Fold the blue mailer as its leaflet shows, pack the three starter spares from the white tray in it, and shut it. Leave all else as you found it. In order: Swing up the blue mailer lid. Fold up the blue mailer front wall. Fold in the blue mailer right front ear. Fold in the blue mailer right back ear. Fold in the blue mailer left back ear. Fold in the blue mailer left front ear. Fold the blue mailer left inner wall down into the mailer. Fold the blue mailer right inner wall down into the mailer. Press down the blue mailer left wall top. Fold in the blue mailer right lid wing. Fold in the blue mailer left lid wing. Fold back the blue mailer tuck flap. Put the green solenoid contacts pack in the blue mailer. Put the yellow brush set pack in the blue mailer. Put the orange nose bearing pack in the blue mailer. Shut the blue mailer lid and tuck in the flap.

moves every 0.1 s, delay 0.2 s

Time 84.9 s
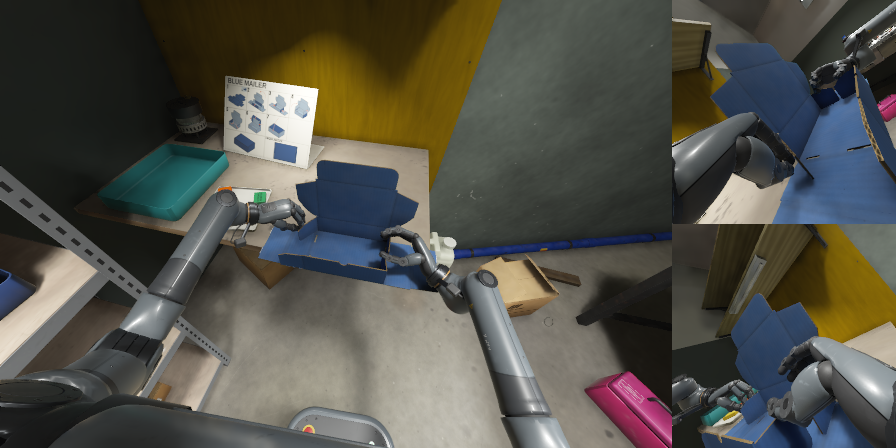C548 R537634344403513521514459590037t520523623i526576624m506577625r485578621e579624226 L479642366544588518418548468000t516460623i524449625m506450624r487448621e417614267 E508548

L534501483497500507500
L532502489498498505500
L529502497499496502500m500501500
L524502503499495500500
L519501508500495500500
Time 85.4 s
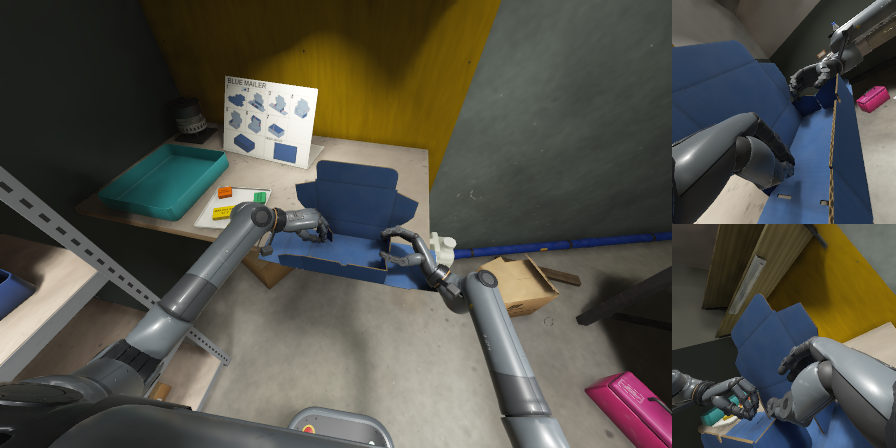C548 R537634344403513521514459590037t520522623i526576624m506577625r485578621e579624227 L496643358534593515415538463000t517460623i524449625m506449624r487449620e420616265 E508548

L512501508500496500500
hold
hold
L498501501
L487500498500502500500t501500500i500499500m500497501r500496501
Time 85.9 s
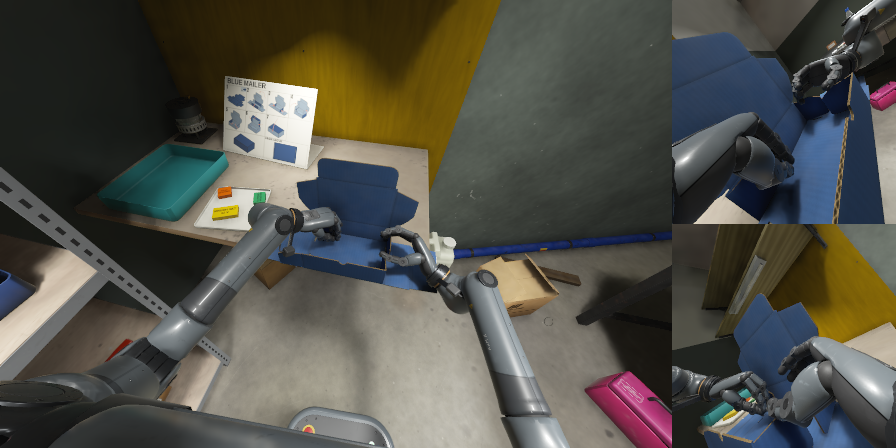C548 R537634344403513521514458590038t520522623i526576624m506577625r485579621e579624227 L501642360534593517417538459000t517460623i524449625m506450624r487450620e423617266 E508548

L474499495500504500500t500511501i501488501m500486502r499486502
L468497500500505500500t500523501i502481501m500476501r498477501
L468495508499504501500t500524500i503472501m500480500r498477500
L473489510498503503500t500516499i502483499r498481499
L480481507497503506500i501491499m500492499r499489498
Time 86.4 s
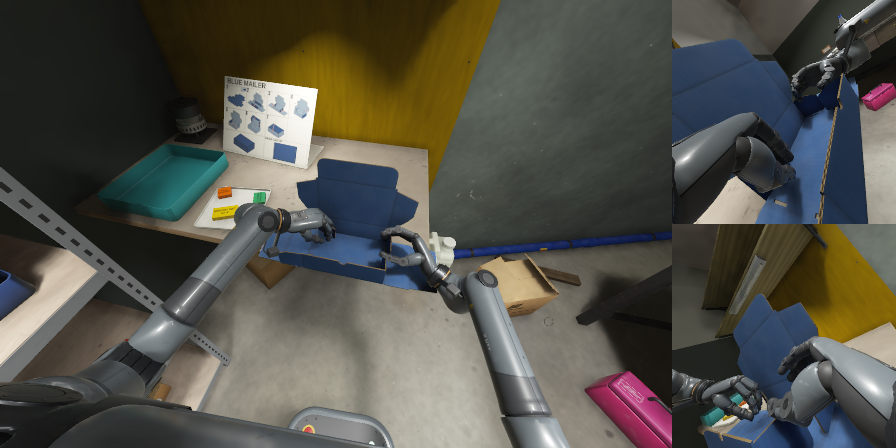C548 R537634344403513521514459590038t520522623i526576624m506577625r485579621e580624227 L488641360534593515415537464031t517478624i526431626m506430625r485429622e416614266 E508548

L489468499496502510500r499493498
L495461492495500513500t500501500m500496500r500498499
L494477484495495511500r500502501
L491496479496491507500
L489506476496489505500
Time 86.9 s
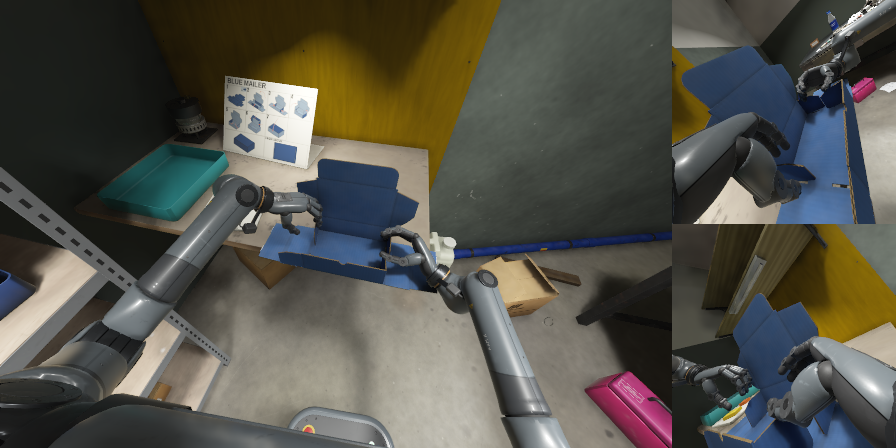C548 R537635344403513521514459590038t520522623i526576624m506577625r485579621e579624226 L481626357518598508410519461046t517485623i526422625m506422625r484419620e409607271 E508548

L489507477497488505500
L490507477497489506500
L490506478497490505500
L494504487498494503500
hold
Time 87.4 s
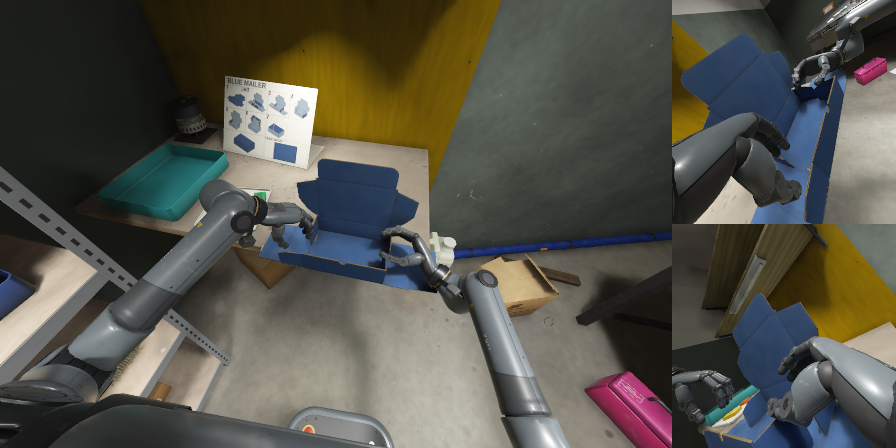C548 R537634344403513521514459590038t520522623i526576624m506577625r485579621e579624226 L475629344508600505418509444047t517485623i526422625m506422625r485421621e403608258 E508548

hold
hold
L501513500500502500500
L502524499500505500500
L502524500499508500500
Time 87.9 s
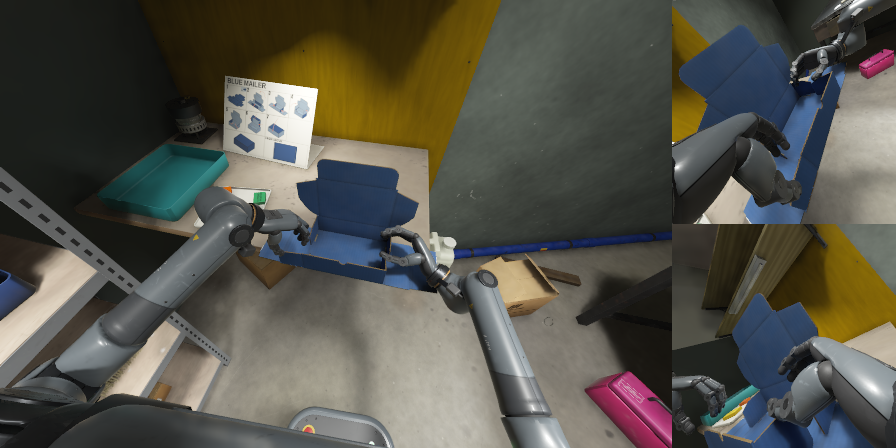C548 R537635344403513521514459590038t520522623i526576624m506577625r485579621e579624226 L474632342506600505419507442047t517485623i526422625m506422625r485421621e403608256 E508548

L502518501500511500500
L502514502500514500500e501498507
L502510502500516500500
L502505504500517500500
L502502506500517500500
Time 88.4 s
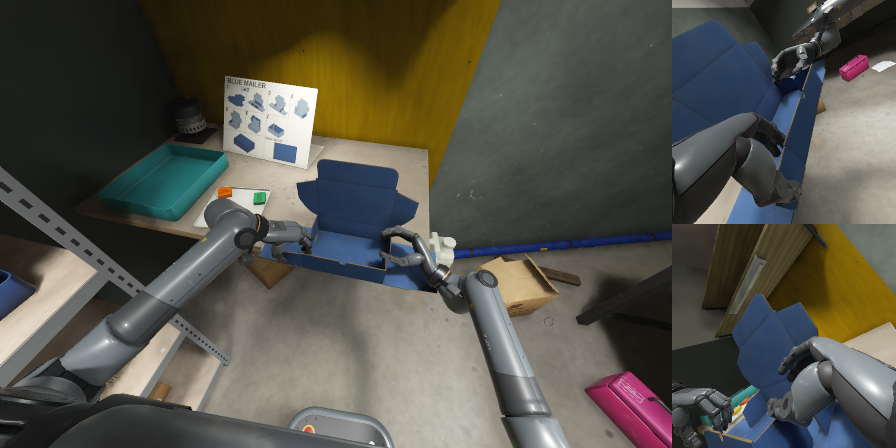C548 R537635344403513521514459590038t520522623i526576624m506577625r485579621e579625226 L475641342506600503408507462047t517485623i526422625m506422625r485421621e403608259 E508548

L503501507499517500500
L504500507499518500500
L505500507500518500500
L506500508500517499500
L509500509500517499500
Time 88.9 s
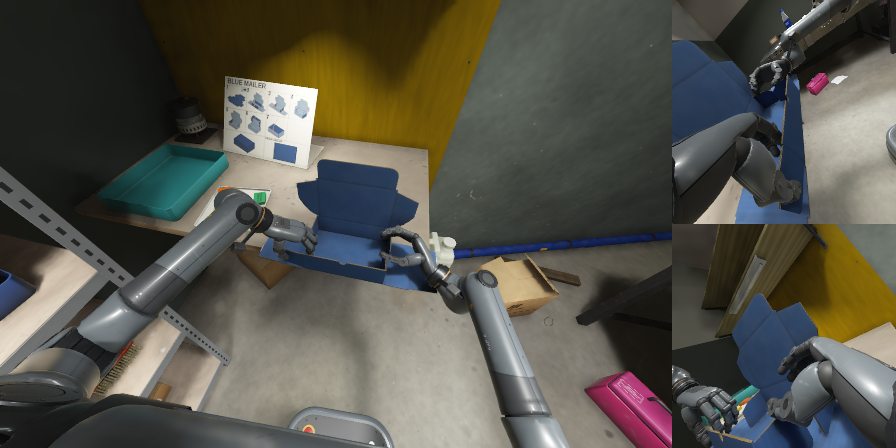C548 R537635344403513521514459590038t520522623i526576624m506577625r485579621e579624226 L476642344507600501401507491047t517485623i526422625m506422625r485421621e405604270 E508548

L512500510500517500500t499499500
L518500510500515501500
L525500509500512500500t499498500
L528500505
L529500500500499500500
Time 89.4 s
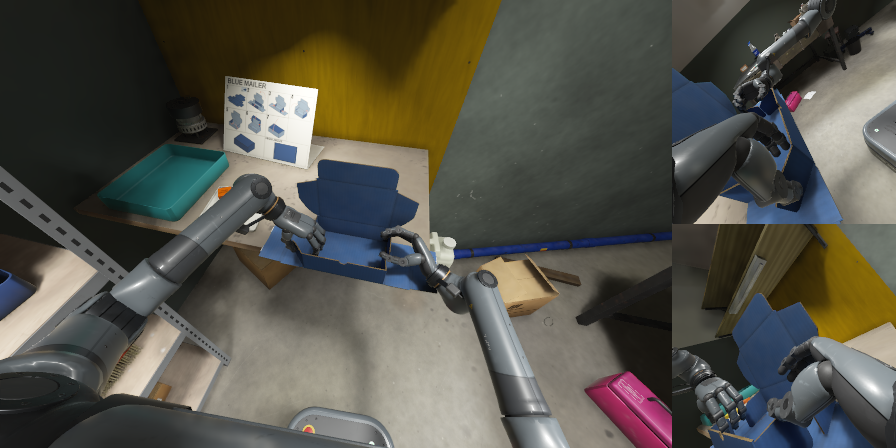C548 R537635344403513521514459590038t520522623i526576624m506577625r485579621e579625226 L483641349507600499403507521048t517486624i526422625m506422625r485421621e414601283 E508548

L527500493500494501500
L524500487500491500500t499497500
L518501483500487500500
L513501482500485500500
L507501488500490500500t501498500
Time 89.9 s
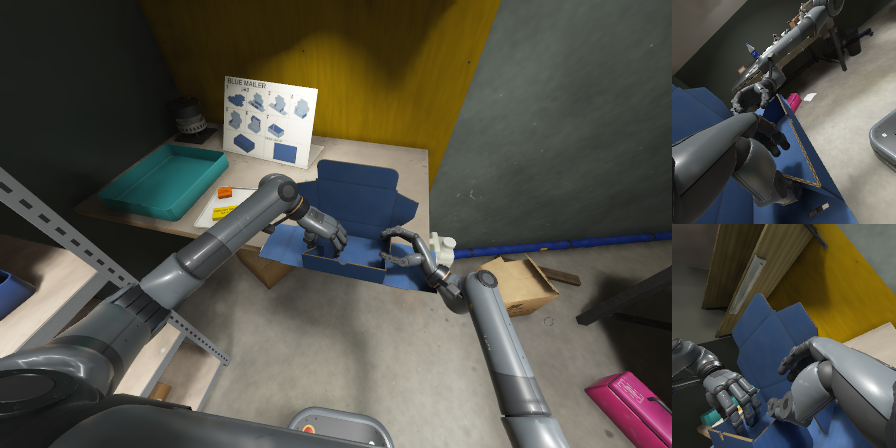C548 R537635344403513521514459590038t520522623i526576624m506577625r485579621e579625226 L498641344507600499401507511046t515485624i526422625m506422625r485421621e417605281 E508548

hold
Lt502499500
Lt502500500
L499500504
L494499514
